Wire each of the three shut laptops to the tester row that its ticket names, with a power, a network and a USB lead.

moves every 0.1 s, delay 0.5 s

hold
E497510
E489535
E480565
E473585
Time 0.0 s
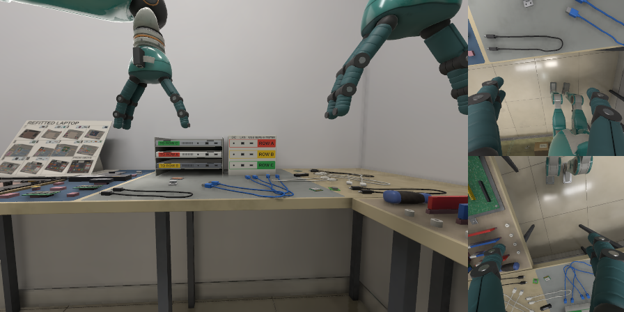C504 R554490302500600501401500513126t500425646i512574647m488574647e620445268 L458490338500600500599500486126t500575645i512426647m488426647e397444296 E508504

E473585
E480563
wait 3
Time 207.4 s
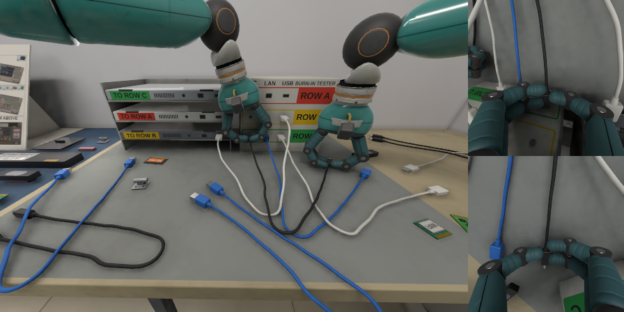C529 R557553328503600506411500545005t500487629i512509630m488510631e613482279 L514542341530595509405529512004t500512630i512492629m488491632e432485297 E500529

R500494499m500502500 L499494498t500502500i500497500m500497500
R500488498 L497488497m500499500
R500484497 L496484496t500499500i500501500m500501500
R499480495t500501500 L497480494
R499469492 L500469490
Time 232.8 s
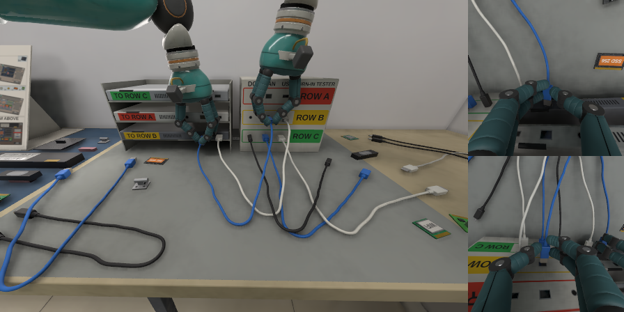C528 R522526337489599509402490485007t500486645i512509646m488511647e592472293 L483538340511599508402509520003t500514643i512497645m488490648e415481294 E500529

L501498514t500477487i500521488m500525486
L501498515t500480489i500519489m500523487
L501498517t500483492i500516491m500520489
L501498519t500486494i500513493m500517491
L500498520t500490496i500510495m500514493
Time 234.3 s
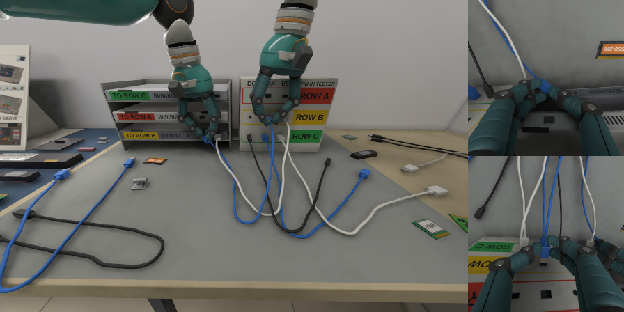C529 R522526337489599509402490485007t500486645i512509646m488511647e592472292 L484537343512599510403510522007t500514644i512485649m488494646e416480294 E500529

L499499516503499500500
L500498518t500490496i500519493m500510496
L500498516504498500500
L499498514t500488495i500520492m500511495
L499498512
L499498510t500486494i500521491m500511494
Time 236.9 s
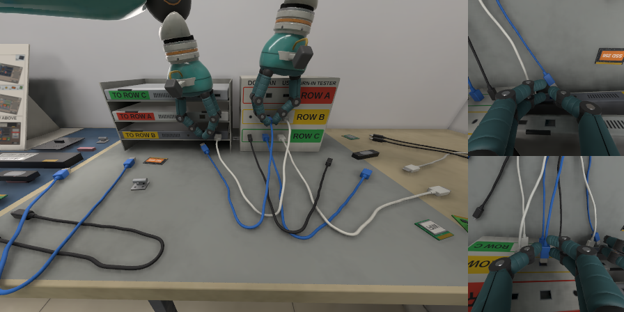C529 R522526337489599509402490485007t500486645i512509646m488511647e592472292 L484535340513598514403510520008t500515645i512489646m488489646e413480293 E500529

L501500500499494501500
L500500500
hold
hold
hold
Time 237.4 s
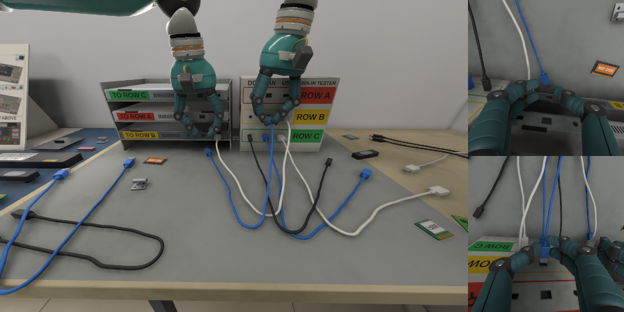C529 R522526337489599509402490485007t500486645i512509646m488511647e592472292 L484534339505599511400506496021t500520646i512481647m488481647e417479294 E500529

R500499501499500500500
R500499502
R500499503
R501500504
R501500504
R500500504
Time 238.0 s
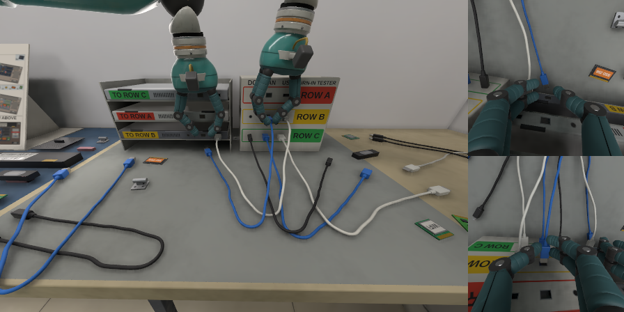C529 R522526337489599509402490485007t500486645i512509646m488511647e592472292 L485534339504599510401505490021t500520646i512481647m488481647e418478295 E500529

R500500505
hold
hold
hold
Rt500521490i500485493m500482492
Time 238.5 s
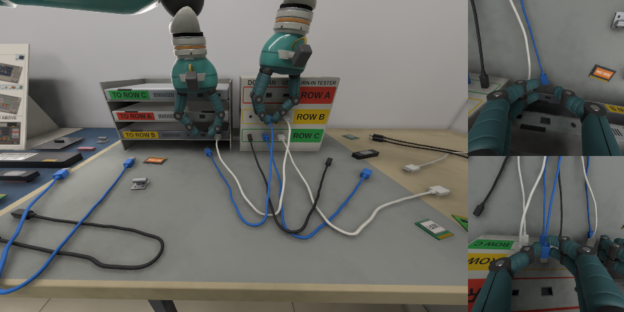C529 R522526338489599508402490485007t500486645i512509646m488511647e591472293 L485534339504599510401505491021t500520646i512481647m488481647e418478295 E500529

Rt500531482i500476487m500474486
R501500505t500532480i500475486m500472485
R501499506
R500499507
R500499507
hold
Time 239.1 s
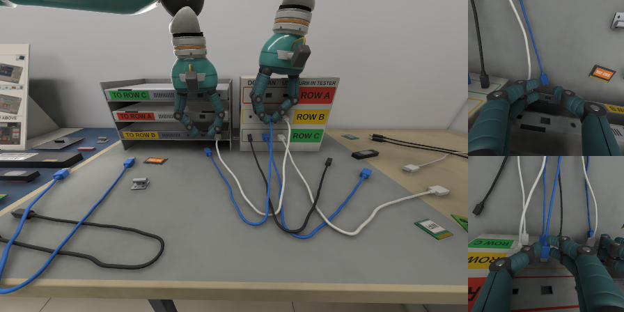C529 R522526339489599508402490485006t500487645i512508646m488511647e591472293 L485534339504599510401505491021t500520646i512481647m488481647e418478295 E500529

hold
R501500507
R501500508
R500500509
R500499510
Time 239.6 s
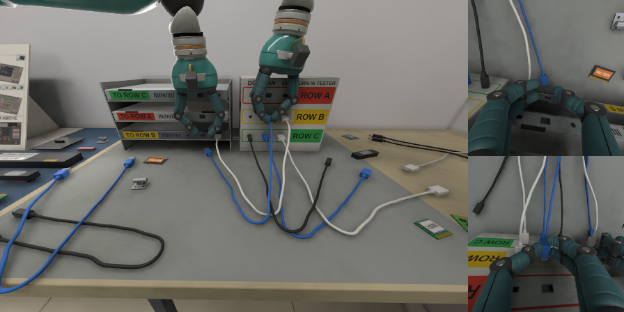C529 R522526340489599507402490485005t500487644i512508646m488511647e590472293 L485534339504599510401505491021t500520646i512481647m488481647e418478295 E500529

hold
hold
R501500510
hold
hold
R501498511
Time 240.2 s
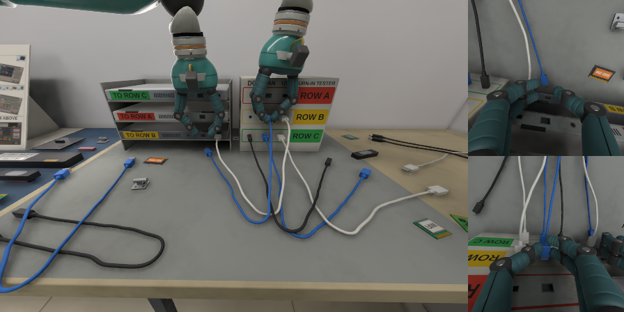C529 R522526341489599506402490485005t500487644i512508646m488511647e590472294 L485534339504599510401505491021t500520646i512481647m488481647e418478295 E500529

R502497511
R502498511
R502500510
R501501509
R500502508
R499502508
R499502508
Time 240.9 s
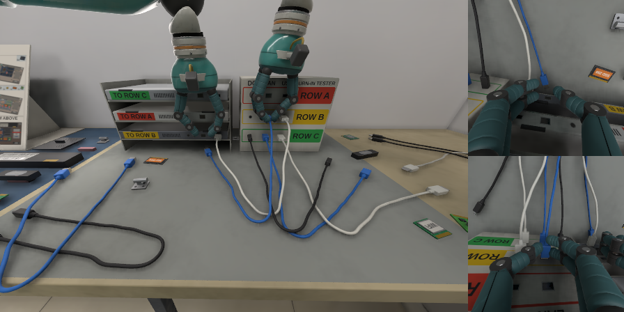C529 R522526341489599506402490485005t500487644i512508646m488511647e590472294 L485534339504599510401505491021t500520646i512481647m488481647e418478295 E500529

R499501508
R499500508
R500499508
R501499508
hold
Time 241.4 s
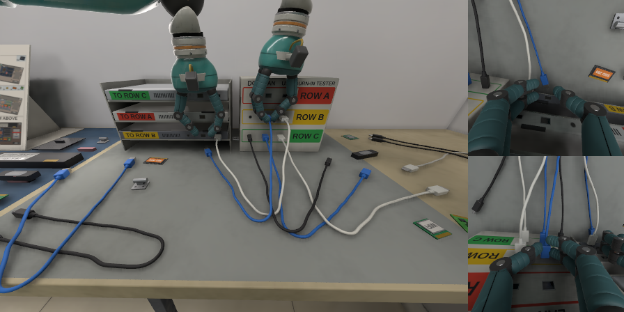C529 R522526342489599507402490485005t500487644i512508645m488511647e589473294 L484534339504599510401505491021t500520646i512481647m488481647e418478295 E500529

hold
R501500509
hold
R500500509
hold
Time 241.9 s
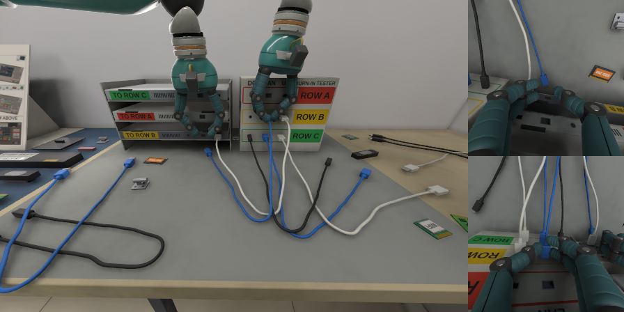C529 R522526342489599506402490485005t500487644i512508645m488511647e589473294 L485534339504599510401505491021t500520646i512481647m488481647e418478295 E500529

hold
R500500505
R500500502
R500501501
hold
R499500502
hold
Rt500531481m500473485 L499500499t500504500i500496500m500496500
Rt500523488i500484492m500480490 L496497493t500512500i500488500m500488500
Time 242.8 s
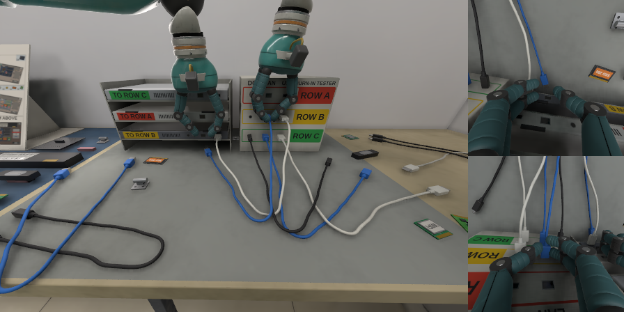C529 R522526341489599507402490485005t500487644i512508645m488511647e590473293 L485534339504599510401505491021t500520646i512481647m488481647e418478295 E500529

Rt500506496i500499498m500496496 L493493487t500520500i500480500m500480500
Rt500494501i500510501m500507499 L493492484500502500500
Rt500493501i500512501m500508500 L494494485500504499500
Rt500492502i500512502m500509501 L499497487501510497500
R500500500t500495501i500506501m500505501 L505499490502516495500
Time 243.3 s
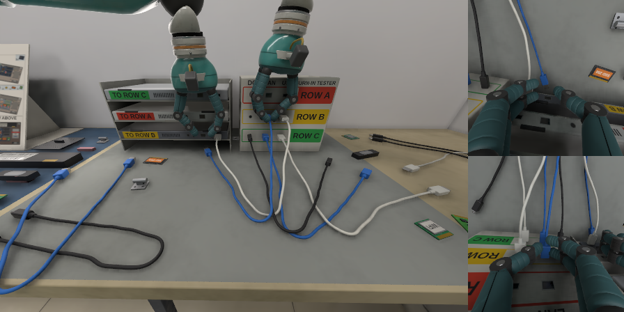C529 R522526341489599507402490485005t500487644i512508645m488511647e590473293 L484534339504599510401505491025t500522646i512480647m488480647e418478295 E500529

R501495499t500499500i500502500m500501500 L509501492502521494500
R502489498i500499500e504491499 L510503492501523493500
R502485496 L511503493501523492500
R501483493 L511502493501523492500
R500475486 L510502493500524492500
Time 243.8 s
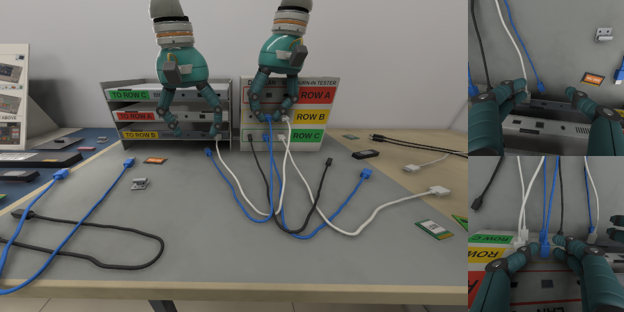C529 R522526342489599508402490485023t500480646i512519647m488519647e590472293 L482531331508599511400508501061t500540646i512461647m488461647e411477292 E500529

R500469478 L510503493499524492500
R505468471 L511503494499523493500
R512471466500500498500 L511504494498521493500
R521477463500500496500 L510507496498516495500
R526482461500500496500e526484483 L508510498499510497500
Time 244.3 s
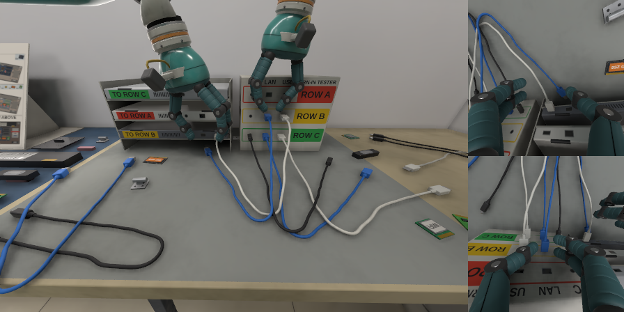C529 R523518339489599508402490485023t500479645i512519647m488519647e591468293 L488532327525597506412520542062t500540646i512461647m488461647e407480290 E500529

R528484459500500495500e529483480 L506512501500505499500
R527485462500500495500 L505513502
R522489469499500496500 L503513501
R515491479500500498500 L502508501500500500500
R508495489
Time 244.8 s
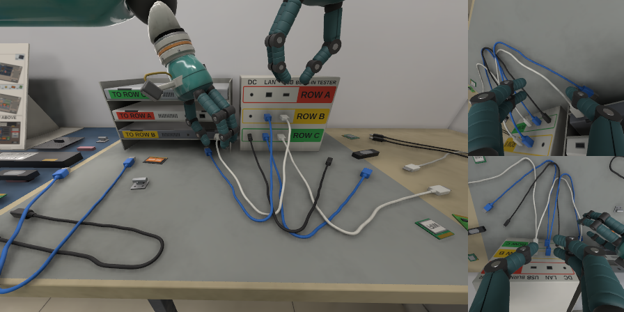C529 R531503320493599509401494485023t500479645i512519647m488519647e603459286 L494535324536593492436531571062t500540646i512461647m488461647e409486290 E500529

R503498497499500499500
L500500501
hold
L501501500
L505505502
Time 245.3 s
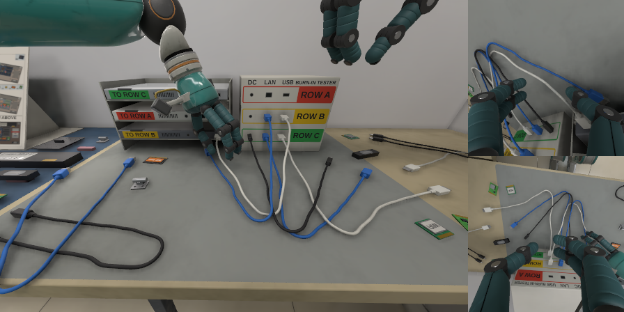C529 R541497305498599511401500485023t500479645i512519647m488519647e612454278 L496540324536593491437531571062t500540646i512461647m488461647e411489290 E500529

L509510504
L509511504
L506509503
L503506501e503500501
L500504500e500499500
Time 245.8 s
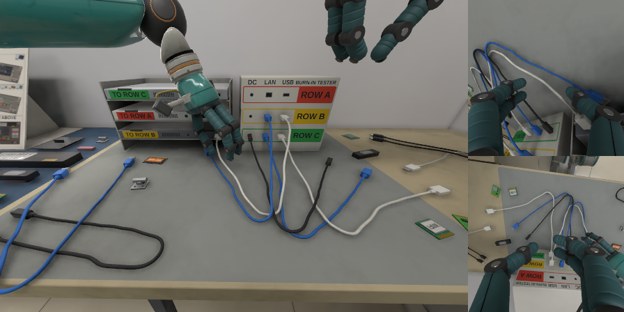C529 R541497306499600509401500485023t500479645i512519647m488519647e612454279 L496540325536593491437531571062t500540646i512461647m488461647e411489290 E500529

L497502498e496499498
L493502496
L490502494
L489502494t500501500
L488501493
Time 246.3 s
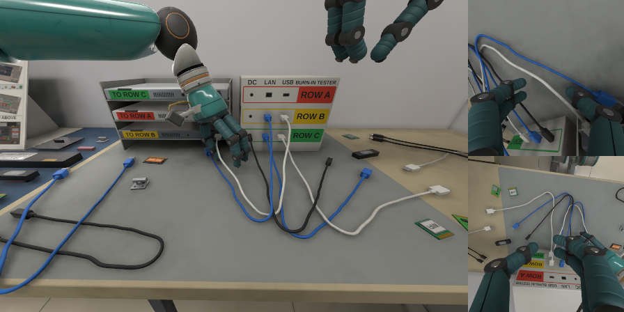C529 R541497306499600510401500485023t500479645i512519647m488519647e612454279 L500545326536593491437531571062t500540646i512461647m488461647e415491291 E500529

L487501492
L487501493t500502500
L488501493
L489501494
L491501495t500502500
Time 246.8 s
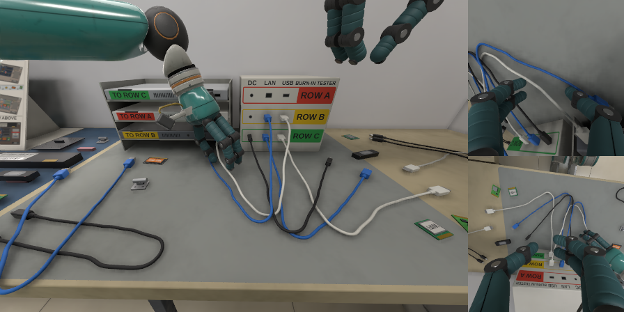C529 R541498306499600509401500485023t500479645i512519647m488519647e612454279 L495545324536593492437531572061t500539646i512461647m488461647e411491289 E500529

L494501496
L497500498
L499496500t500502500
L501491501
L501492501t500500501
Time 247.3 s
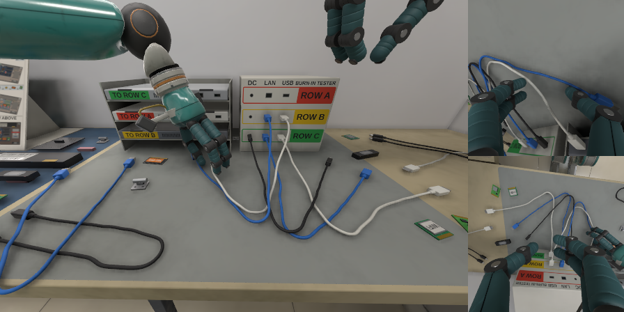C529 R541497306499600509401500485023t500479645i512519647m488519647e612454279 L489545321536593492437531571061t500539645i512461647m488461647e405490286 E500529

L501497500t500499500
hold
hold
L497494503501490502500t500492500i500508500m500508500
L493489506502479505500t500488500i500512500m500512500
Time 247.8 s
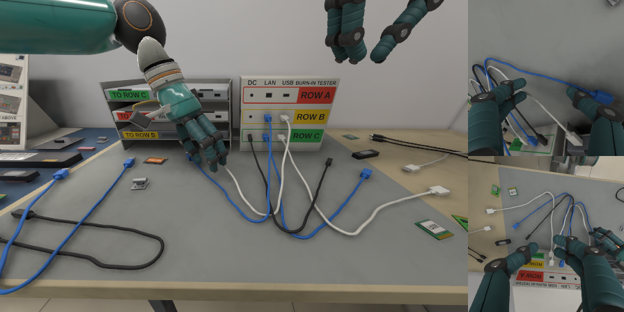C529 R541497306499600509401500485023t500479645i512519647m488519647e612454279 L489543320536593492437531571063t500541645i512461647m488461647e403489286 E500529

L491486507502474506500t500488500i500512500m500512500
L492487507501474506500t500488500i500512500m500512500
L492488508500474506500t500495499i500504499m500503499
L492491509499474506500t500484495i500512497m500512497e503487505
L492495510499474506500t500498500i500502500m500502500
L492500510499474506500t500487496i500510497m500510497
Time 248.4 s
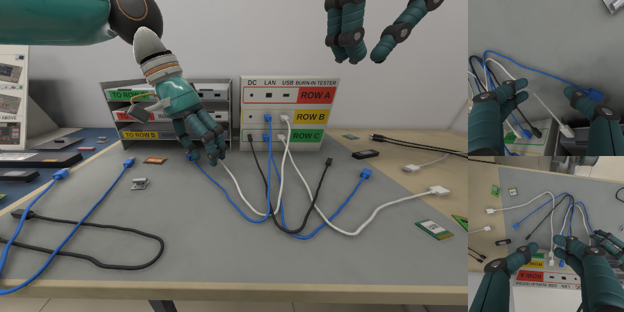C529 R541497306499600509401500485023t500479645i512519647m488519647e612454279 L487540321534594498426528562051t500535646i512466647m488466647e402487286 E500529

L492502511498474506500t500503502i500499501m500500501
L493503512497474506500t500492498i500507499m500506499
L493503512497474506500t500506503i500497502m500497502
L492504511497476505500
L493503509497480504500
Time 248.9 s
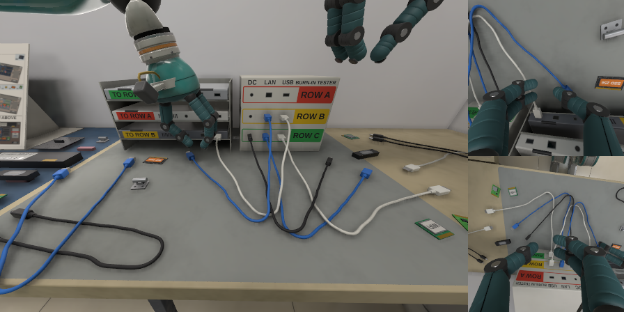C529 R541497306499600509401500485023t500479645i512519647m488519647e612454279 L483535326521597511404518520021t500518643i512480645m488480645e403481287 E500529

L496502507498485503500
L498501504499492502500t500501500
hold
hold
hold
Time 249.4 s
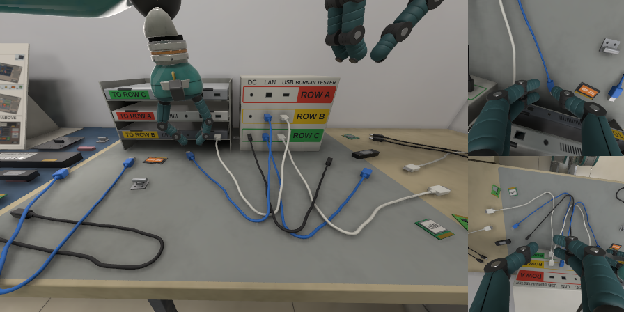C529 R541497306499600510401500485023t500479645i512519647m488519647e612454279 L478537332504599512404508473020t500519645i512482646m488481646e409481291 E500529

L501509499500502499500
L501518499
L501520499500502500500
L500516500
L500514500
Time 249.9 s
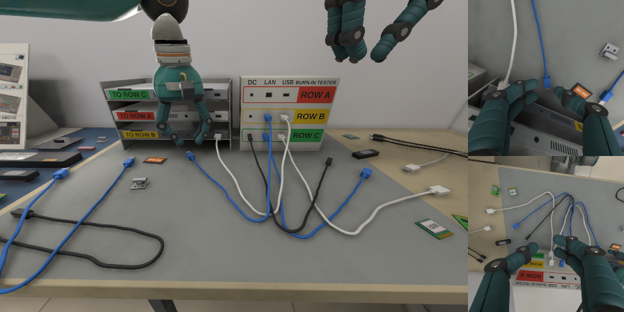C529 R541497306499600510401500485023t500479645i512519647m488519647e612454279 L477537334500599511409504459024t500521646i512480647m488480646e411481292 E500529

L500513500
L500510500
L500507499
hold
L500504500
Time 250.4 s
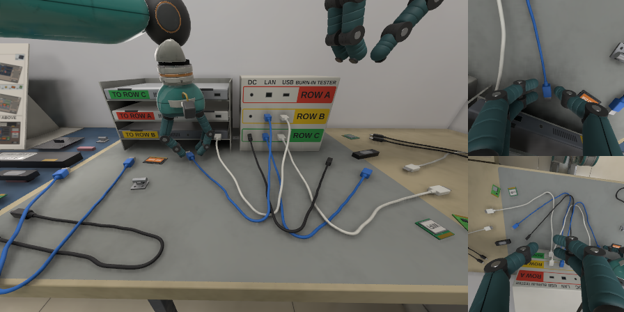C529 R541497306499600509401500485023t500479645i512519647m488519647e612454279 L477545334500599511408504462024t500521646i512480647m488480646e411485291 E500529

hold
Lt500501501
Lt500497501i500504500m500504500
Li500505500m500505500
Lt500496500
Lt500495500i500505500m500505500
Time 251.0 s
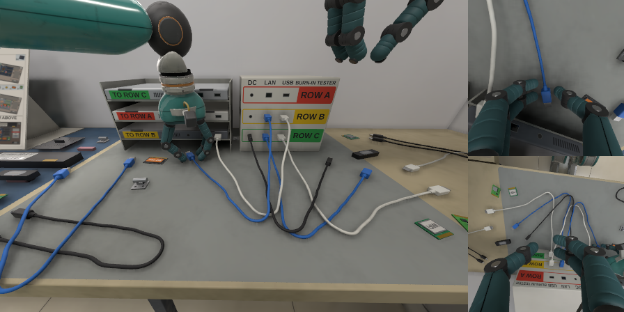C529 R541497306499600510401500485023t500479645i512519647m488519647e612454279 L477548334500599511408504462024t500521645i512480646m488480646e412487291 E500529

Lt500494500i500505500m500505500
Li500505500m500505500
Lt500495500i500505500m500505500
Lt500494500i500505500m500505500
Lt500499500i500505500m500500499
L501505500t500499499i500506499m500500499
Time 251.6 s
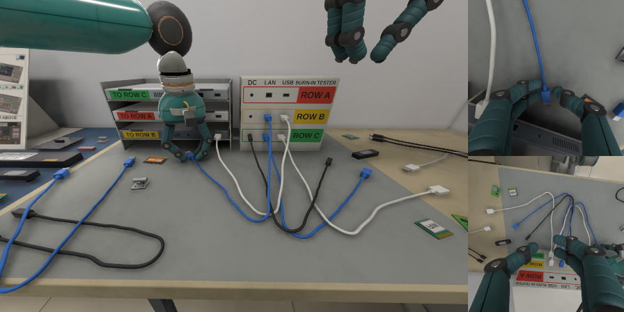C529 R541497306499600509401500485023t500479645i512519647m488519647e612454279 L477548334500599511408504462016t500519646i512486647m488485647e412486291 E500529

Li500507499
hold
Lt500499499i500506499
Lt500497499i500502499m500501500
Lt500491497i500506497m500505498
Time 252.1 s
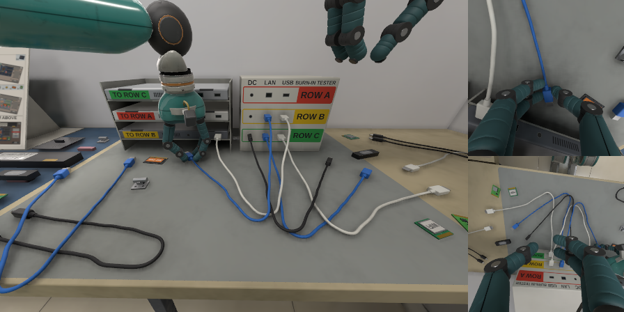C529 R541497306499600510401500485023t500479645i512519647m488519647e612454279 L477548334500599511408504462010t500517646i512491647m488489647e412486291 E500529

Lt500487495i500509496m500508497
Lt500486494i500510495m500509496
Lt500487495
hold
hold
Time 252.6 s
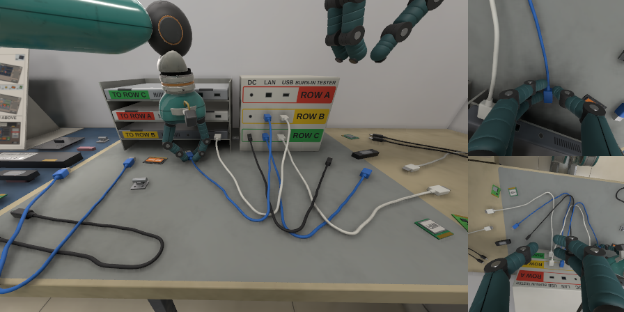C529 R541497306499600510401500485023t500479645i512519647m488519647e612454279 L477548334501599511408505462009t500518646i512494647m488489646e412486291 E500529

L499497498
L499491496
L501484496500502499500e496489501
L502482495500506499500t500490496i500509496m500507497
L505482494501513499500t500492497i500507497m500506498
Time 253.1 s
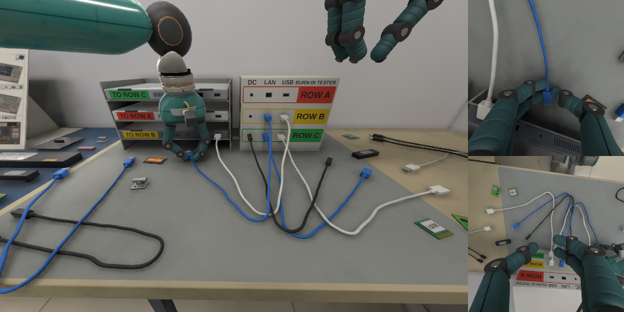C529 R541497306499600510401500485023t500479645i512519647m488519647e612454279 L477548334501599511408505462007t500516645i512494646m488489646e412487291 E500529

L508483493501520498500
L510487493501524498500
L511493494501525498500
L510499496501521498500
L508503498501515498500
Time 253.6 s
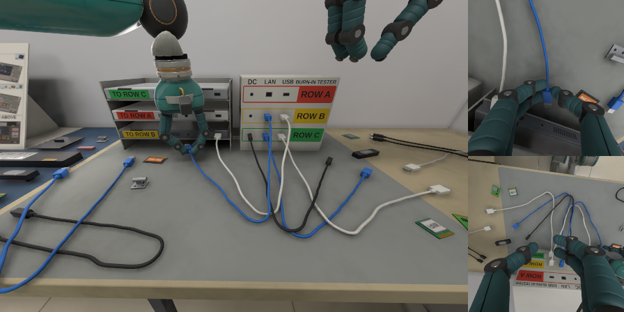C529 R541497306499600510401500485023t500479645i512519647m488519647e612453279 L478541332502599511405506468007t500516645i512494646m488489646e410483291 E500529

L505503500500508499500
hold
hold
hold
L499500505
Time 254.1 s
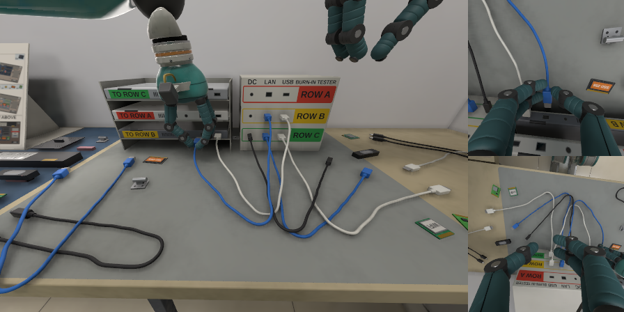C529 R541497306499600510401500485023t500479645i512519647m488519647e612453279 L483537329510599511401509507007t500516645i512494646m488489646e409481291 E500529

L498500511499499499500
L498500514498499499500
L498501513
L499501511
L500500509
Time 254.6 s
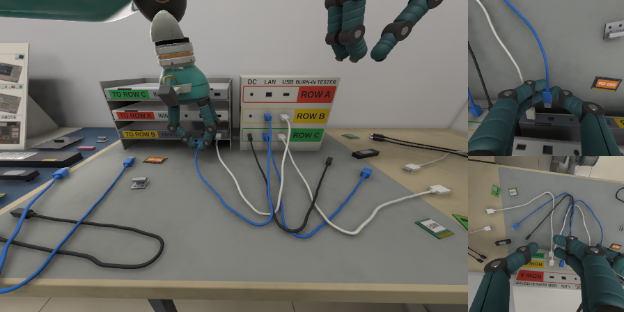C529 R541497306499600510401500485023t500479645i512519647m488519647e612453279 L484538329511599510401510512007t500516645i512494646m488489646e410481291 E500529

L500500505
hold
hold
hold
L499500500
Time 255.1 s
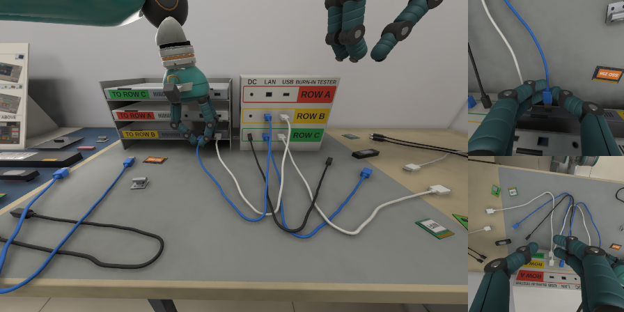C529 R541497306499600510401500485023t500479645i512519647m488519647e612453279 L483538336512599508401511511007t500516645i512494646m488489646e412481292 E500529

L498500501
hold
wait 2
L501499499499500499500
L502498499498500498500
L501499502
